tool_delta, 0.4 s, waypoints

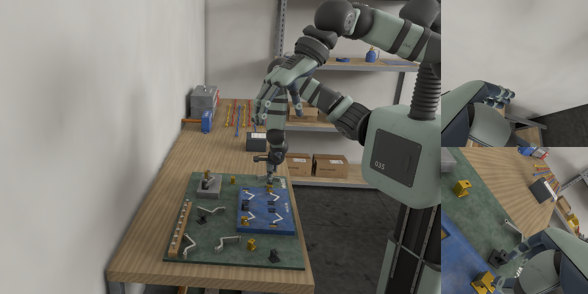R 213 668 1317, 0 100 -1, 1 1 100, 18, tips 13 18 104, 13 60 105, 5 36 62, -8 34 55. L 115 198 657, 0 100 0, 90 0 43, 81, tips 13 10 103, 18 -89 104, 3 -89 105, -11 -90 102. Base. Camera 1613, 1 38 93, 100 -2 0

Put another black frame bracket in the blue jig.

R486542522500501483501t500500500i500500500m500500500r500500501 L501501500500500500500 B500500500
